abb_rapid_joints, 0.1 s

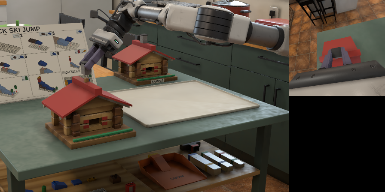R joints -71 103 92 88 122 89 -92, 786 404 218, 20 68 -70, 96 -27 1, 27. Torso joints 636. Base. Camera -302 1371 545, 63 -72 -28, -75 -66 2
MoveAbsJ [-71.2,103.3,92.2,88.0,121.8,88.9,-91.8], vmax, fine, tool0;
g_MoveTo 27.0;
Set_torso [635.8];
Set_base [0.0,0.0,0.0];

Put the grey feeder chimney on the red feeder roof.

MoveAbsJ [-71.2,102.9,92.6,88.3,122.3,88.6,-92.2], vmax, fine, tool0;
g_MoveTo 0.0;
